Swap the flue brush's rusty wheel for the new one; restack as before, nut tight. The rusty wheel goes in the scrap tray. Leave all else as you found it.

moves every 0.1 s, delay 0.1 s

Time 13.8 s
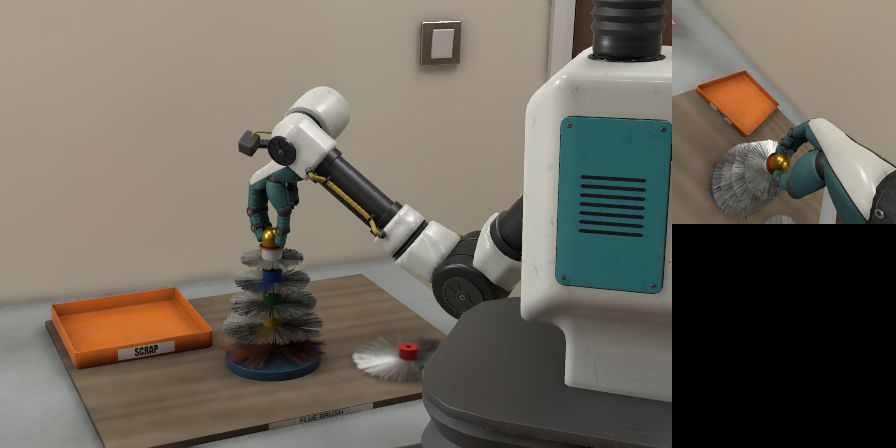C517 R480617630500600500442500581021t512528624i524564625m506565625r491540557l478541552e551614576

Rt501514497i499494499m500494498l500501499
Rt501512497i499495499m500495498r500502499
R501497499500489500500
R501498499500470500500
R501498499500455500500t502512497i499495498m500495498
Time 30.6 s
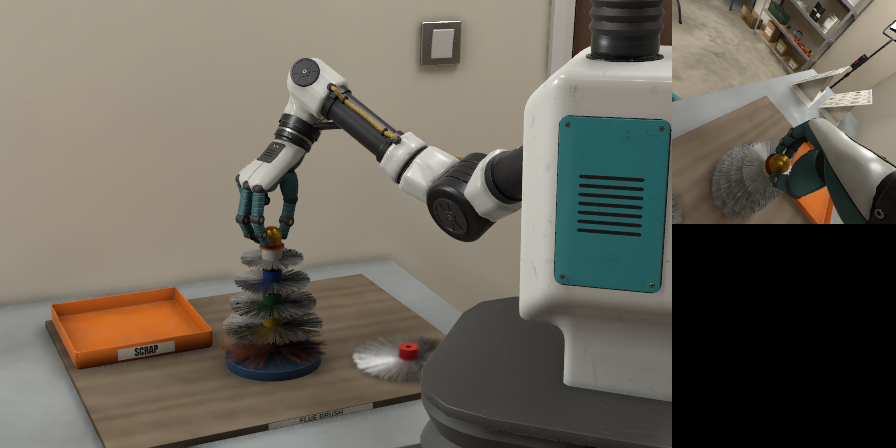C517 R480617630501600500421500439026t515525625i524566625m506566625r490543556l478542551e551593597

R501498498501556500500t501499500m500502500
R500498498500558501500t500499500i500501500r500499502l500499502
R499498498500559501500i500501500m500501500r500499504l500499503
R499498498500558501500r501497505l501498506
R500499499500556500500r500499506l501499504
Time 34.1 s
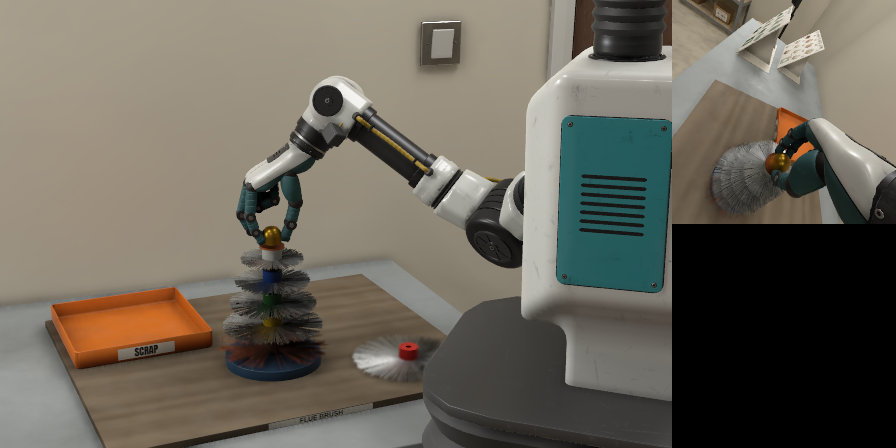C517 R480617630501600501402501479021t515528624i525564626m506564625r490542557l478542551e564602596

R500498498499446500500r499502499
R500498498500460500500
R501498497500480501500t503518495i498489497m500494498
Rt503521493m500493497
hold
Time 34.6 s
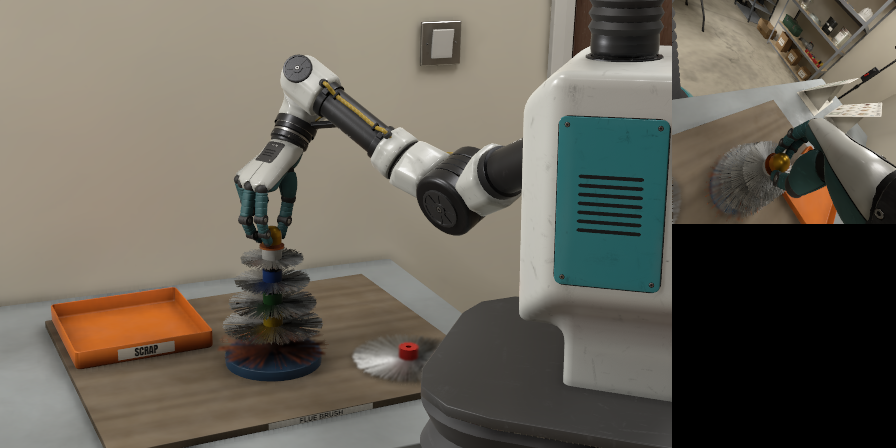C517 R480617630500600500435500424021t515528625i524564626m506564625r490543555l478542551e548590597

Ri498488496
Rt502514496i498492498m500495498
R501498497500503499500t500503500i500498500m500499500
R501497498500510499500t500499500i500502500m500502500
R501498498501527500500t500497500i500504500m500504500
R501498499501543500500t501496500i500507500m500505500r500499501l500500501
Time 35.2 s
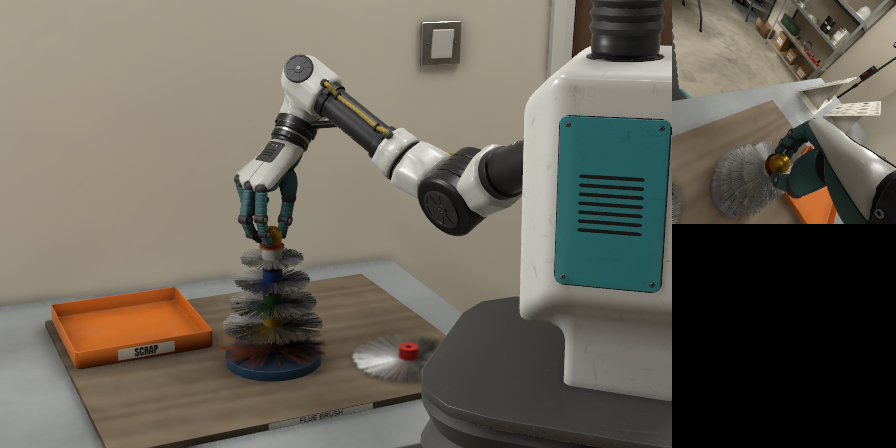C517 R480617630501600499432500427024t514526625i524565626m506565625r490543555l478542551e549591597

R502499498501553500500i500505500r500498504l500498504
R501498499500557500500t500499499l500499503
R500498498500559501500r500499506l501498505
R499498498500558501500t500501500i499499500l500500503
R499498498501557500500r500500504l501500502
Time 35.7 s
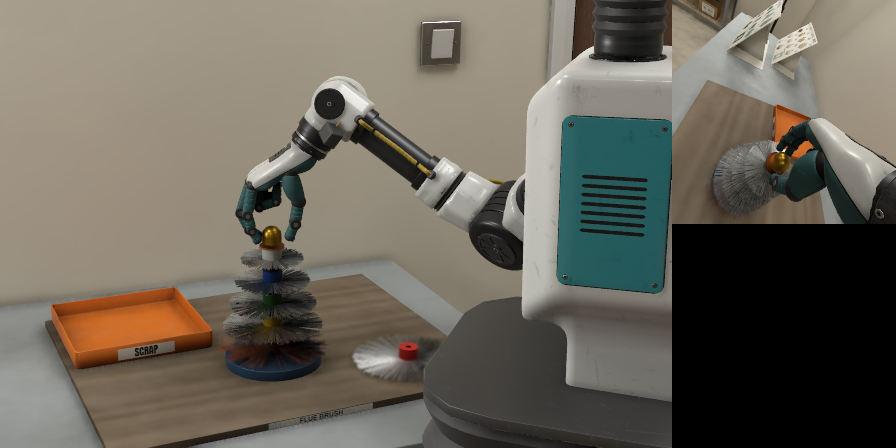C517 R481617630501600500400501506033t515523624i524571626m506570625r490541560l478540555e566604595

R499498499501555500500l501500502
R500498499500556500500r500500502
R501499498500557499500
R501499498500558499500r500499501l500500501
R500499498500559499500r500499501
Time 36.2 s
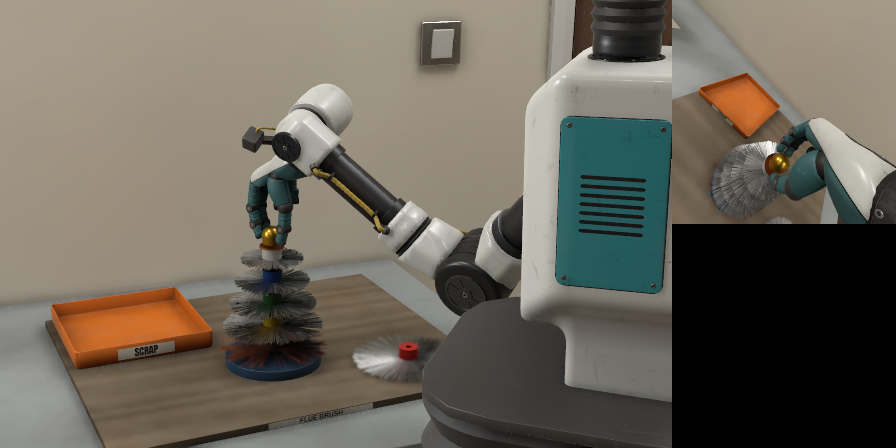C517 R480617630499600499449500586032t515523625i523570626m506570625r490541565l479540558e550614575

R500499498500559498500l500499501
R500498498500558498500
R500497497500542498500
R500497497501519499500
R501498498
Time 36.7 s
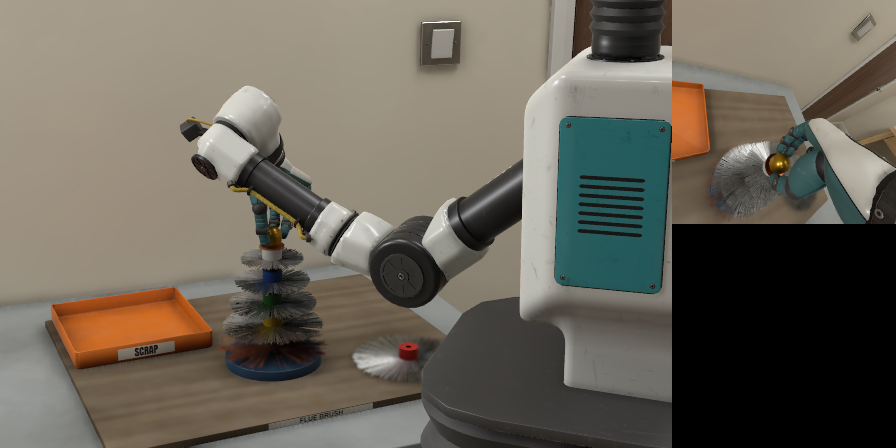C517 R480617630500600500540500592032t515523625i523570626m506570625r490540566l478539560e529604566

R502498498500500500500
hold
Rt500506500i500493500m500495500
R500499499500498500500
R500499499500497500500t500506500i500493499m500495500
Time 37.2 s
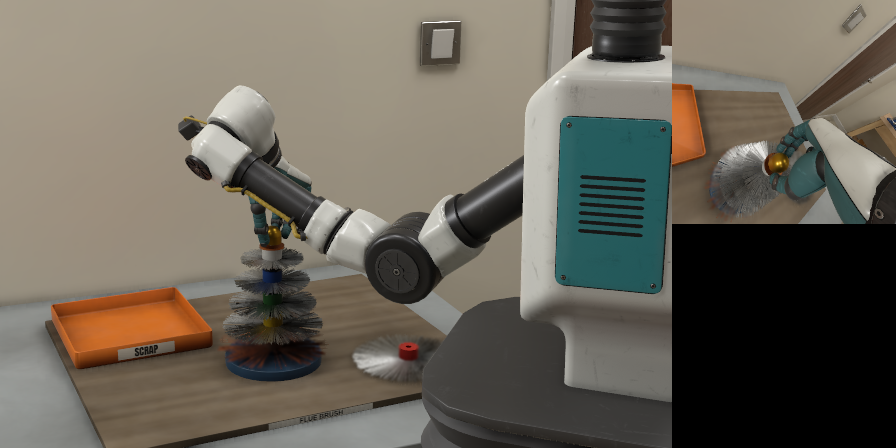C517 R480616629500600500544500590029t515524625i523568626m506569625r490540566l478539560e529604566

R501499499500496500500t500500499i500498499m500495500
R500499499500496500500t500505499i500495499m500499500
R500498499500496500500t501513497i499492498m500497498r500500498l501501498
R500498498500488500500t501521495i499488497m500494497r500500497
R500498499500469500500t502522493i498487496m500492496r500500497l501501497
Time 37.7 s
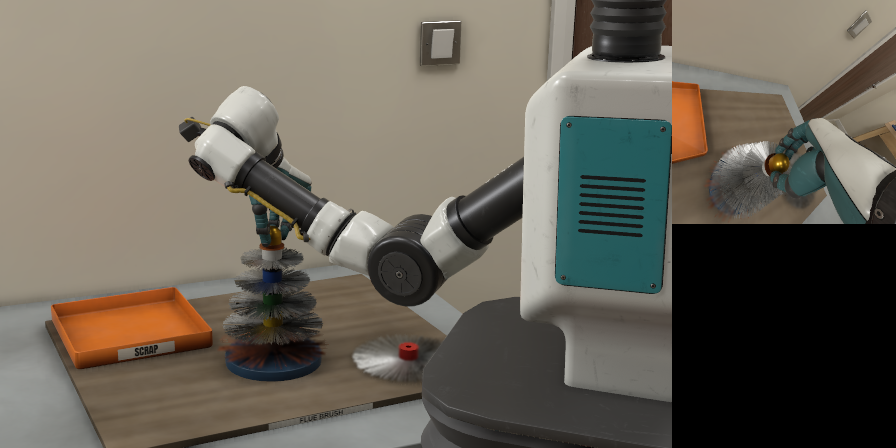C517 R480617630500600500538500592023t515527625i524565626m506564625r490540565l478539559e530605566

R501498499500452500500i498486496m500491496r500500497
R501498499500444500500m500491497r500500497l500500498
R501498499500443500500r500500497l500500498
R500498499500442500500r500500497l500500498
R500498498499442500500
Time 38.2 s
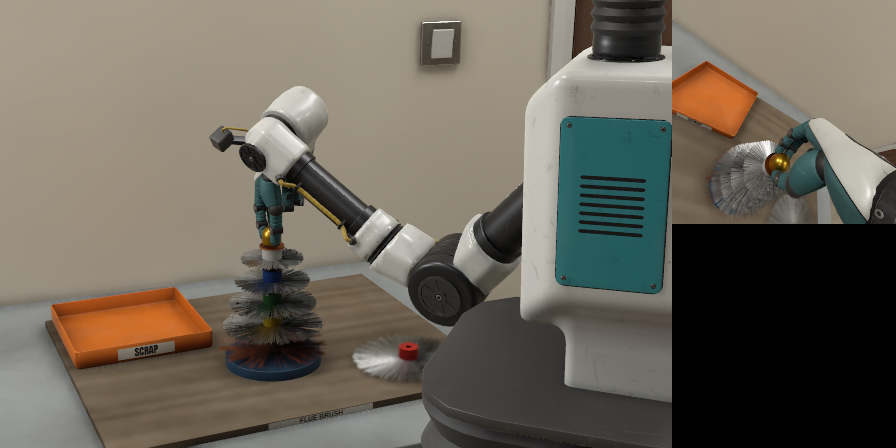C517 R480617630501600500464500593021t515528624i524565626m506564625r490540561l479540555e545613572

R501498498499444500500r500501497l500501498
R501498498499445501500
R501498498499444501500
R501498498499443500500t503521494r500501499l500501498
R501498498499444500500
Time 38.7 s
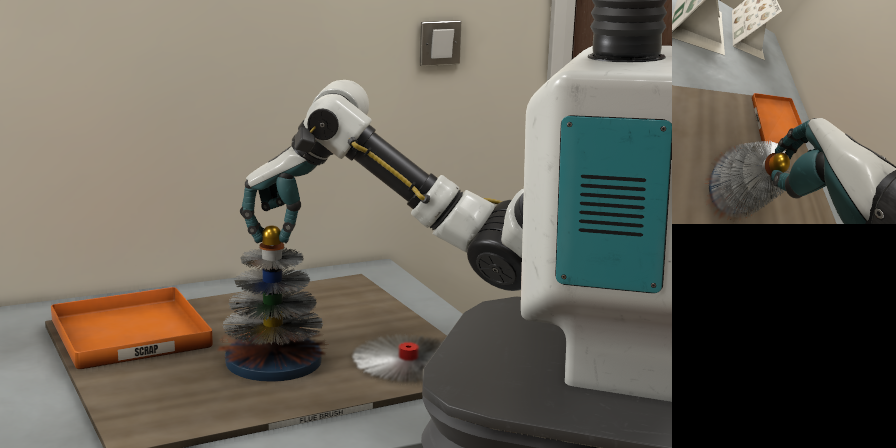C517 R480617630500600501402500522021t514528624i524564626m506564625r490541557l478541552e565606592

R501498498499444500500
R501498499499446500500t504521493r500502499
R501498498499449500500
R502498498500465500500
R502498498
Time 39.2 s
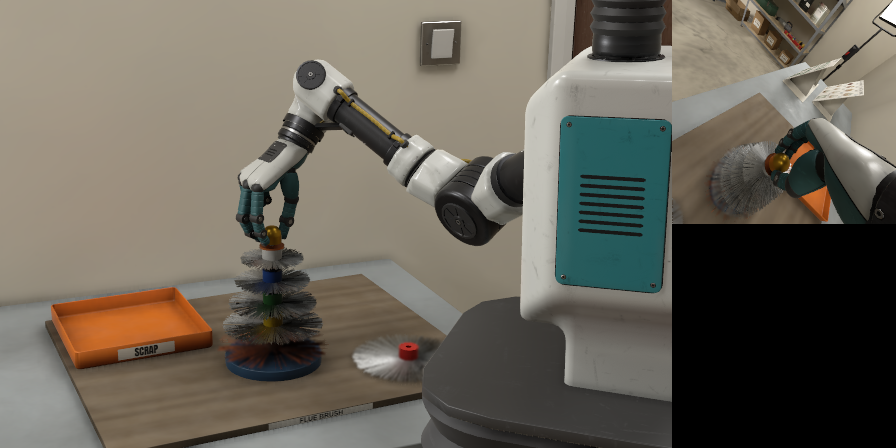C517 R480617630500600500425500434021t515528624i524564626m506563625r490543556l478542551e551593598

hold
hold
R502498498500502500500t503516495i498490497m500494497
R502498498500506500500t501506499i499497499m500498499
R502498499501523499500t500499500i500501500m500501500
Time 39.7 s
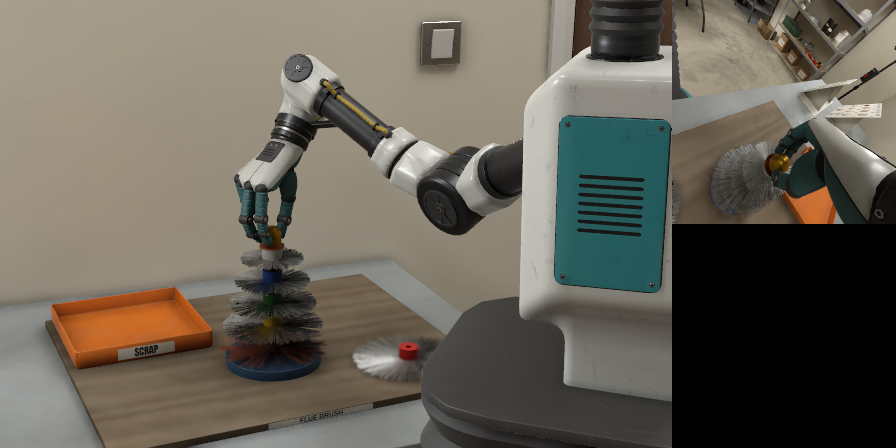C517 R480617630500600499434499425021t515528624i524564626m506563625r490543556l478542551e548591597

R502498499501541499500t501497500i500503500m500503500
R502498498501552500500t501495500i500505500m500504500
R501498499500556500500t501495500i500506500m500505500r500498504l501498504
R500498499500558501500t500499500i500504500m500504500l500499503
R499498498501559501500i500501500r500498506l501498506
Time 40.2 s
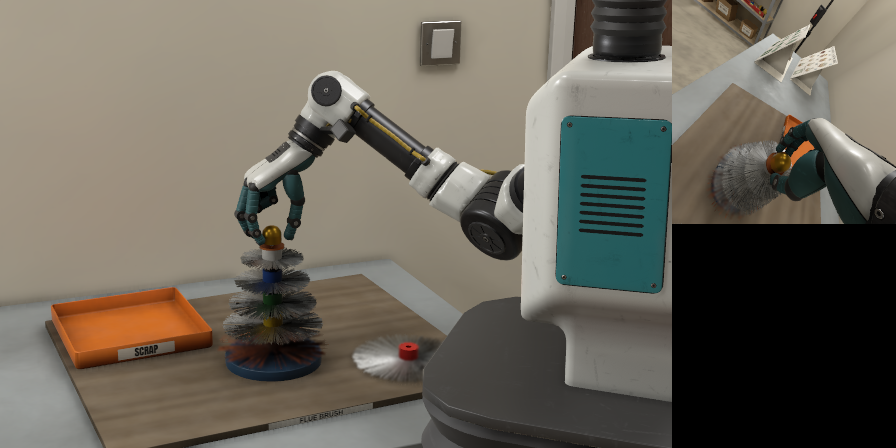C517 R481617630501600500402501481032t515522624i524570626m506570625r490543557l478541552e564600597

R499498498501558501500m500501500l500499503
R499498498500556500500m500499500r500500504l500500503
R500498498500556499500i500499499r500500502l500500502
R500498498501556499500r500500502
R500498498501558499500r500500502l500500502
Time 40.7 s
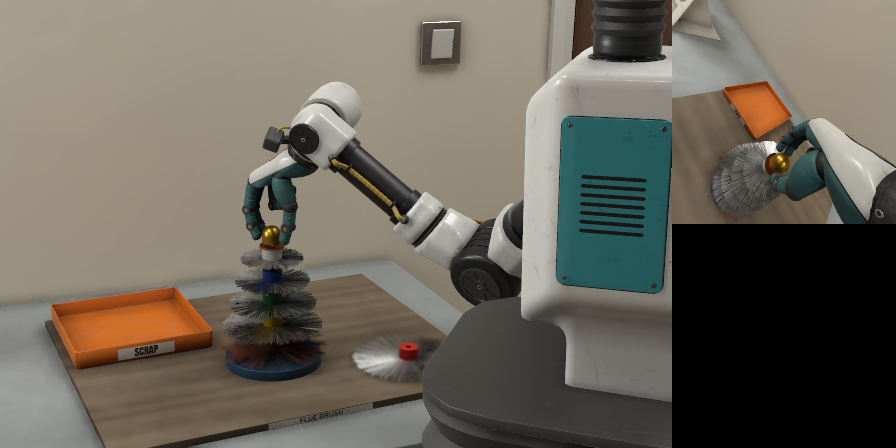C517 R480617630500600499430501572033t515523624i524570626m506571625r490541564l478540558e555613580

R500498498501558499500l501500501
R501498498500559499500l501500501
R501498498500560499500
R500497498501546499500
R500497498501524499500
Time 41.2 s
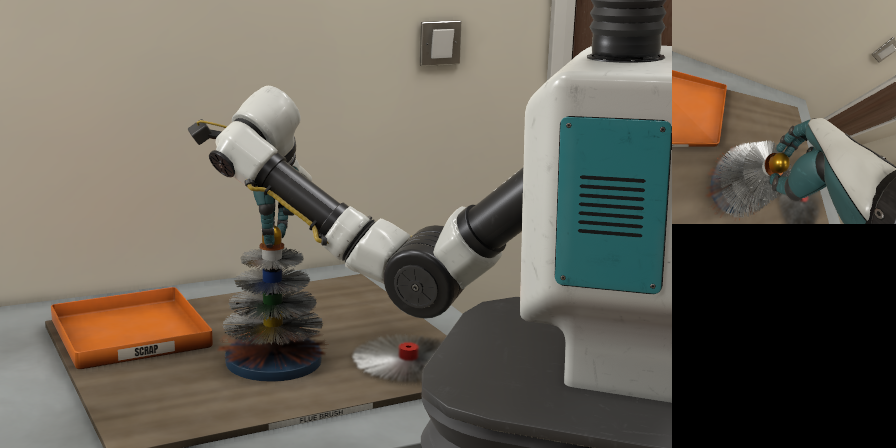C517 R480617630499600499524501597032t515523624i524570625m506570625r490541566l479539559e533608567

R501498499500507499500
hold
hold
R501498498500498500500t500505500i500496500m500495500
R500498498500497500500
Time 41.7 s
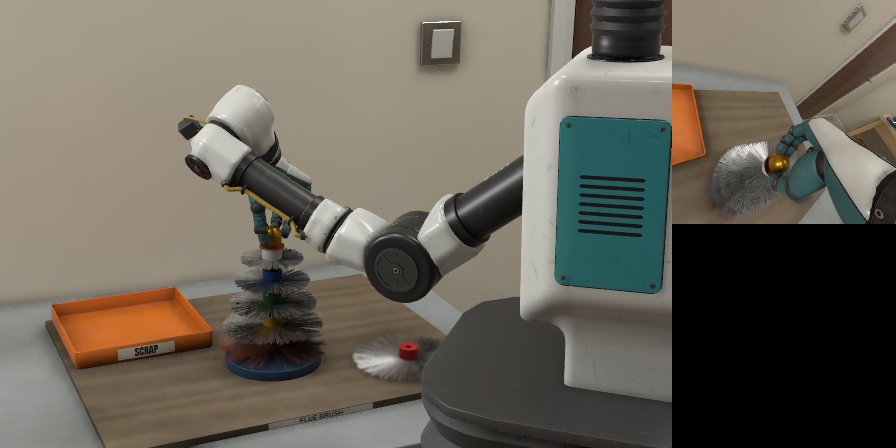C517 R480616630500600500544500590032t515523624i524570625m506570625r490541566l479539559e528604566

R500499498500496500500t500505500i500496500m500495500
R501499499500496500500t500499500i500496500m500495500
R501499499500496500500t500504499i499499500m500498499
R501498499500493500500t501512497i499496499m500495498r500500498l500500498
R500498499500476500500t501520494i499494498m500493497r500500497
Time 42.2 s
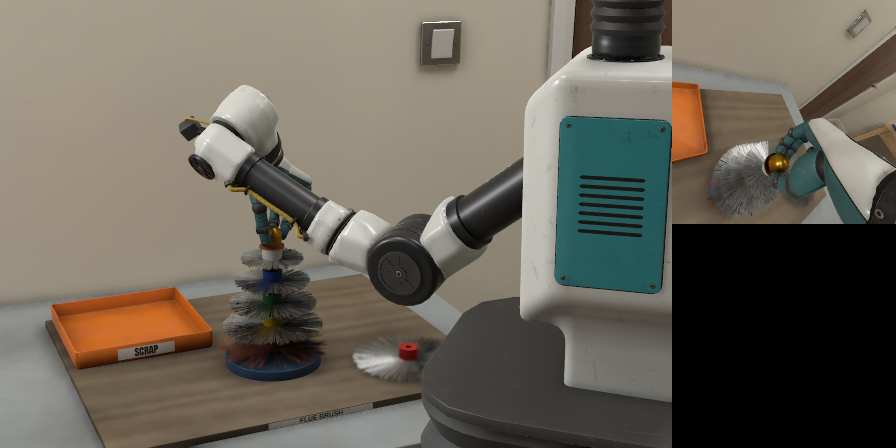C517 R480616630500600500539500592025t515525625i524566625m506565626r490541566l479539559e530605566

R501498499500456500500t501521494i499492498m500492497l500500497
R501498499500445501500i499491498m499491497r500500497
R501498499500442501500m499491496l501501498
R500498500500442501500r500500497l501501498
R500498499500442500500l500501498
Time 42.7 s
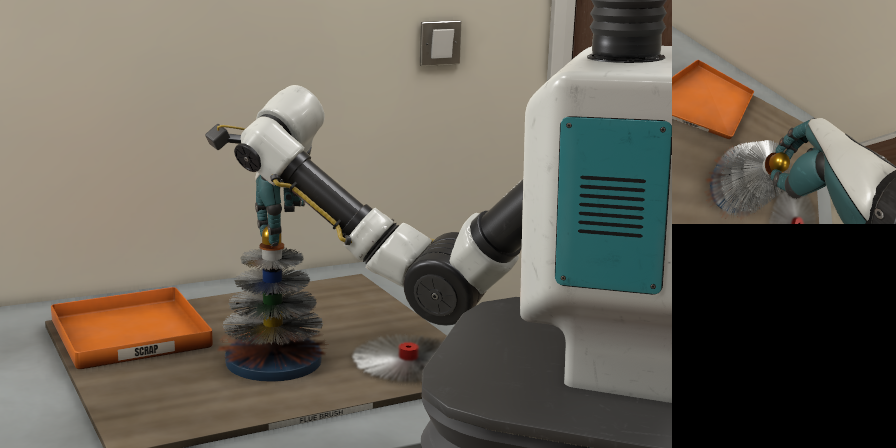C517 R480617630500600499470501595022t515528624i524565625m506565625r491541562l479540556e544613571

R500498499500443500500r499500497l500500498
R500498498500443501500
R501498498499444501500r500501497l500500498
R501498498499443501500
R500498499499444501500
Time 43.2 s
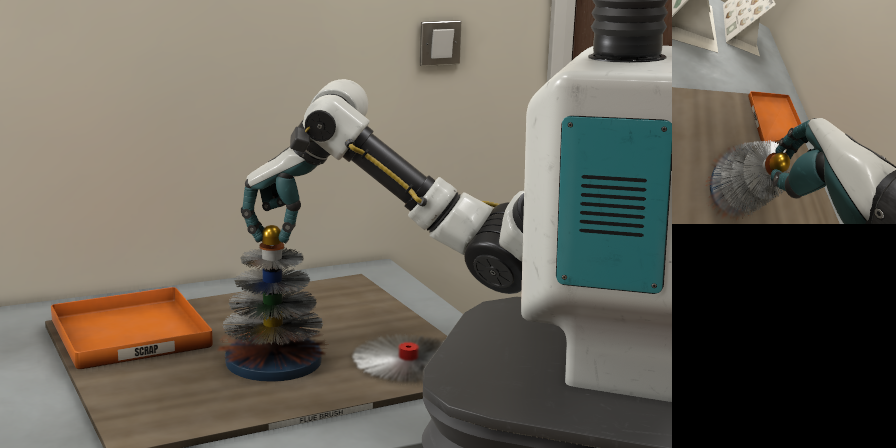C517 R480617630501600500404501527021t515528624i524565625m506565625r490541558l479540553e564607591

R500498499499444501500t500519494r499501499l500501499
R501498499499445501500
R500498499500446501500
R500498498500460501500
R501498497500481500500t500517495i499493497m500492497r500501499
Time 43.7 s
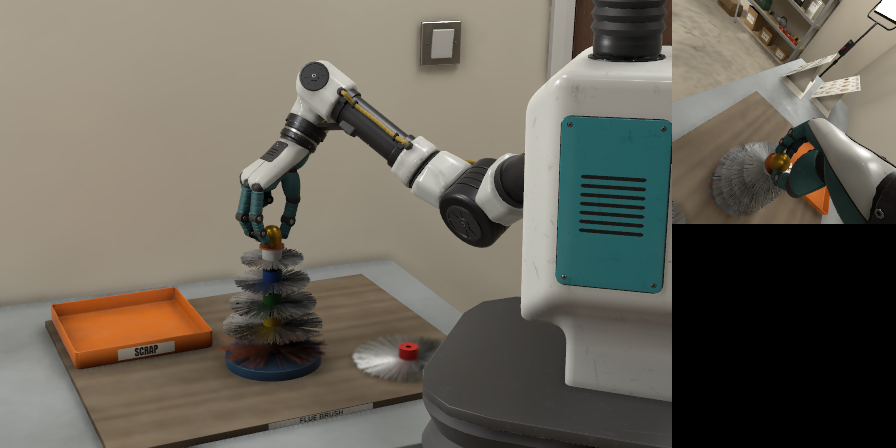C517 R480617630500600500423500437021t515529624i524565625m506565625r490542556l478541551e553593598

R501498498500495500500t500519494i498492497m500491497
R501498498
hold
Rt501513497i499495499m500493498
hold
R500498498500501500500t500506498i500497499m500497499
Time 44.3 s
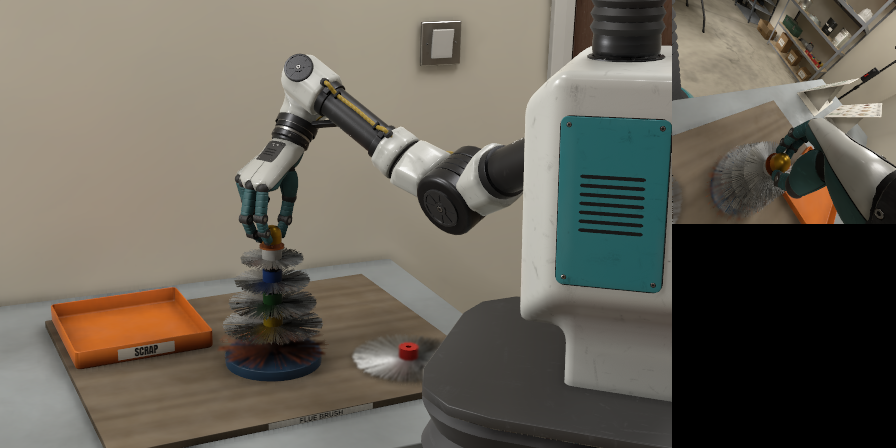C517 R480616630500600499435500424022t514528624i523565625m506565625r490543556l478542551e548590597

R501498498500503500500t500500499i500501500m500501500
R501498498501517500500t500498500i500503500m500503500
R501498499501535500500t500497500i500504500m500504500
R501498499500549500500
R501498499500555500500
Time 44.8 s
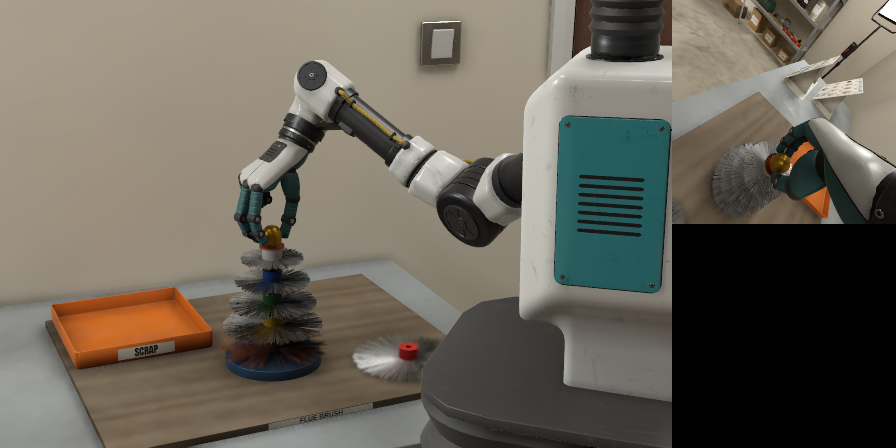C517 R480617630501600500414501449029t514525624i524568625m506568625r490543556l478542551e555595598

R501498498500558500500t501499500m500501500r500499504l500500502
R500498497500558501500r500499503l500499503
R499498498500558501500i500501500r500498506l501497504
R499498499500556500500l501498505
R500498499500556499500r500499504
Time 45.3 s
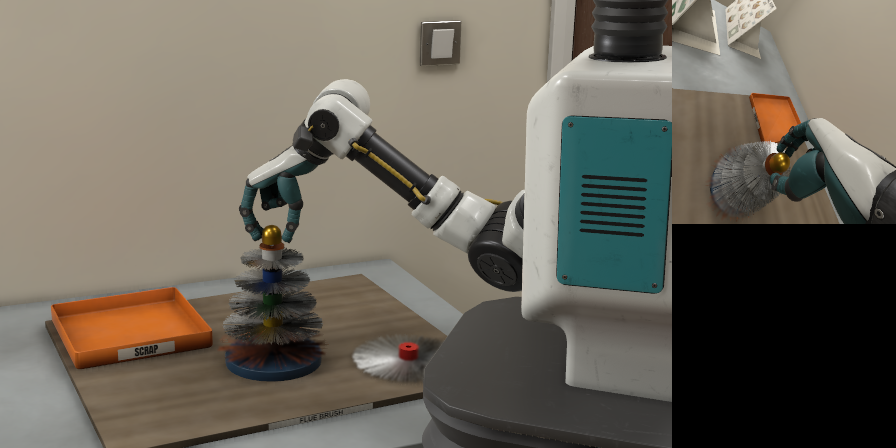C517 R480616630500600500410500544031t515523624i524570625m506570625r490541561l478539555e564608590

R500498498500556499500r500500504l500501503
R500499498500558499500m501501500r500500502l500500502
R501499498500559499500r500500502
R501499498500560498500
R500499498500560498500
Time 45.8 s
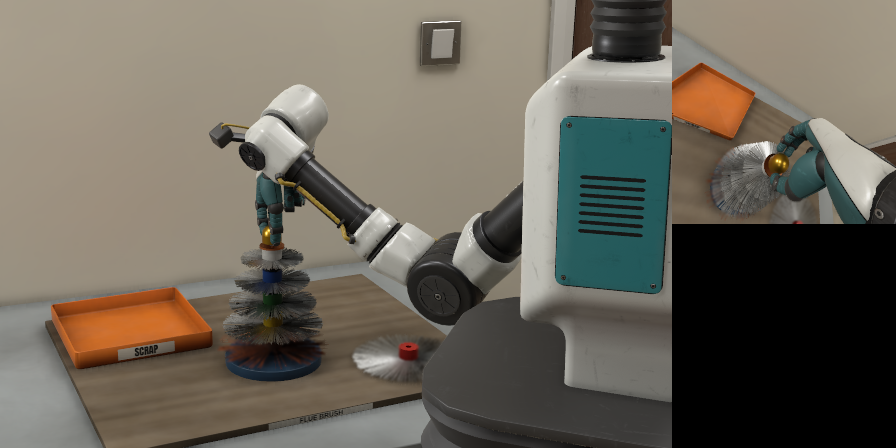C517 R480616630499600499488500599032t515523624i524570625m507571625r490540565l478539559e542613570

R500498497500551498500
R500498497500530499500
R501498498500511499500
hold
R501498498
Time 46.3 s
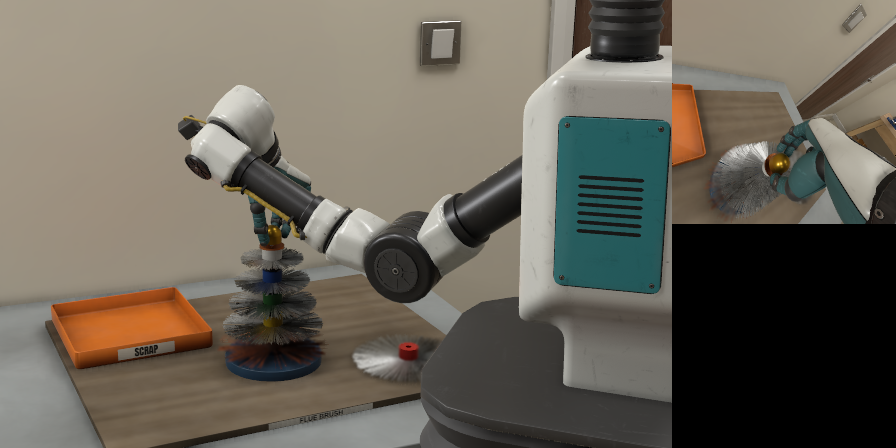C517 R480616630500600500544500590032t515523624i524570625m507571625r490540566l478539559e529604566

R500498498t500503500i500498500m500496500
R499498498500498500500t500504500i500496500m500495500
R500498499500497500500t500504500m500495500
R500498499500496500500t500504500i500496500m500495500
R501498499500496500500t501499500i500496500m499500500
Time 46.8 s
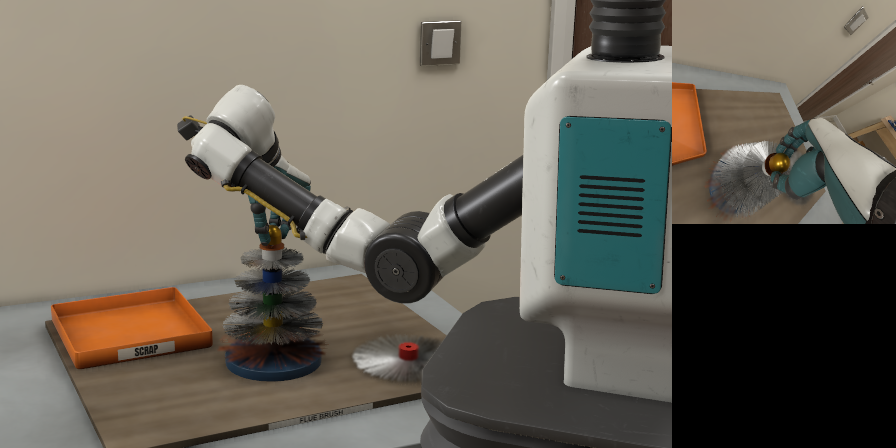C517 R480616630500600500542500591025t515526624i524567625m507566626r490540566l478539559e529604566

R501498499500496500500t501502499i499500500m500499499
R501498498500495500500t501510498i499497499m500495498r500500499l501500499
R500498498500480501500t501516496i499495498m500493497r500500497l501500497
R500498499500460501500t500514497
R501498499500446501500i500493499m499493498r500500497l501501497
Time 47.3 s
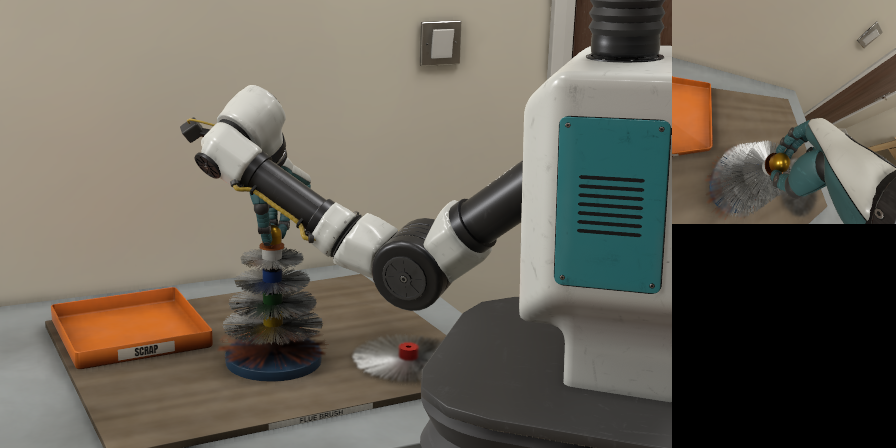C517 R480616629500600499522501598022t515528624i523566625m506565625r490540564l479539557e531606566

R501498499501442500500t500514497r500500497
R500498499501442500500t500515496i499493498m500492498l500501498
R500498499500442500500t501517495i499492498m500492497r500500497l500500498
R500498499499443500500t501519494i499492497m500491496l500500498
R501498498499444501500r500501497l500501498
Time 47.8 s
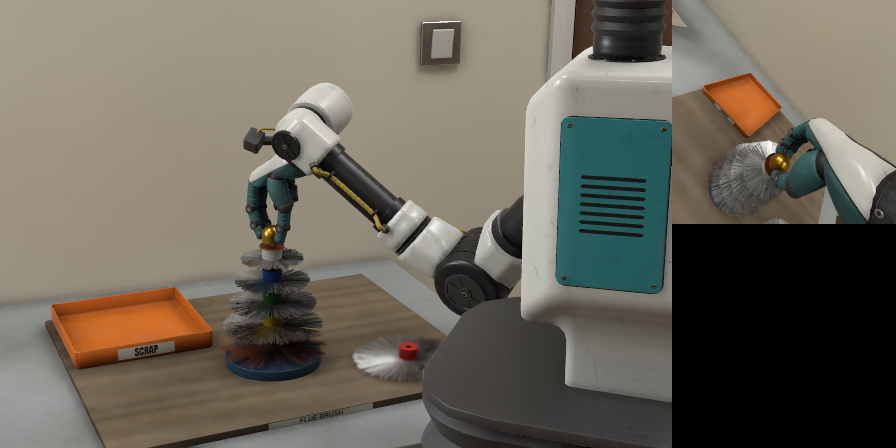C517 R480616630501600500430500572022t515528624i524565625m506564625r490540559l479540554e552613578

R501498498499444501500l500501498
R501498498499443500500
R500498498499444500500i499491498r500501499l500501499
R500498498499445501500
R501498498499445501500
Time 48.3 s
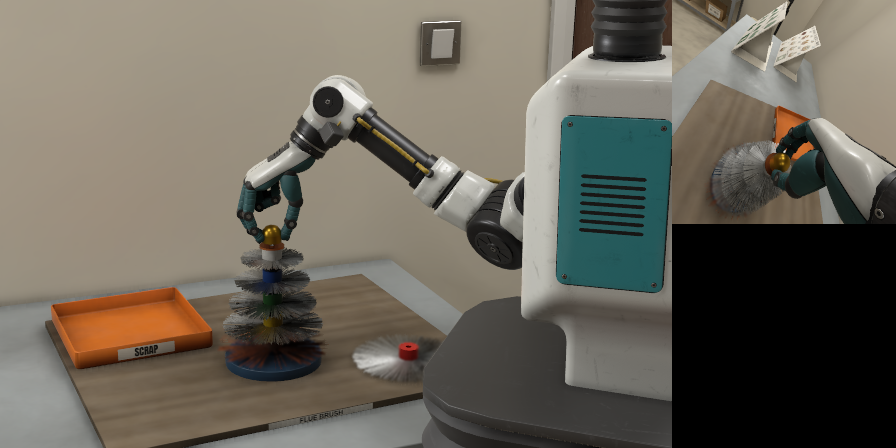C517 R480616630501600500401501483021t515528624i524565625m506564625r490541557l478542551e564602596

R501498499499445500500r499501499
R501498498500456500500
R501498497500476501500
R501498498
R501498498500499500500
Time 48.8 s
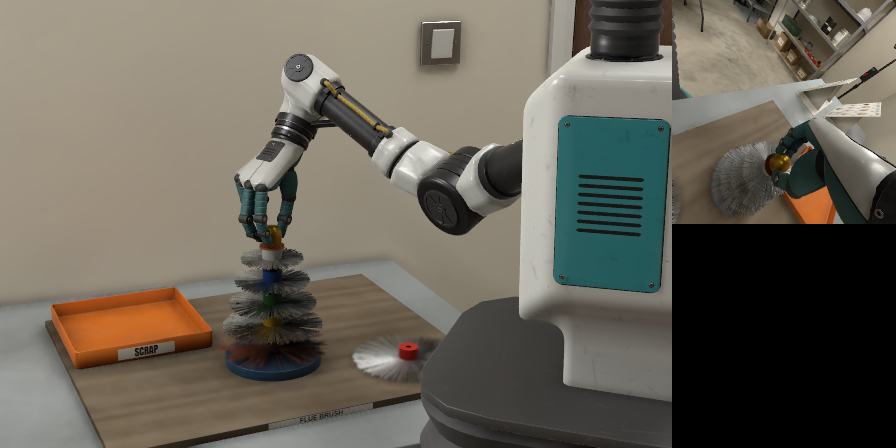C517 R480616630500600499434499424021t514528624i524565625m506564625r490542556l478542551e548591597

R501498498
hold
Rt501514496i499494498m500494498
R501497498501502500500t500505499i500498499m500498499
R501497498501507500500t500499500i500501500m500501500
R501498499501523500500t500497500i500503500m500503500
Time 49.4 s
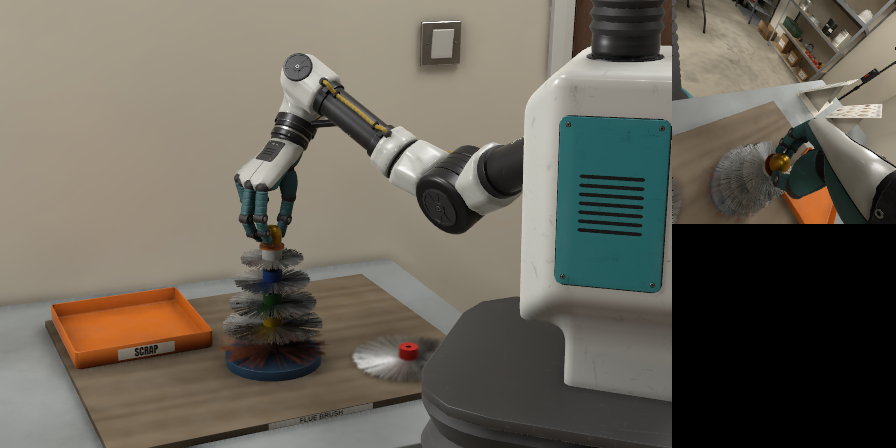C517 R480616630500600499435499424022t514527624i524565625m506564625r489542556l478542551e547590597

R501498499500540500500t500497500i500504500m500504500
R502498498500552500500m500503500
R501498498500556500500t501499500m500502500r500500501l500500501
R500498498500558500500m500501500r500500503l501498502
R499498498500559500500r500499502
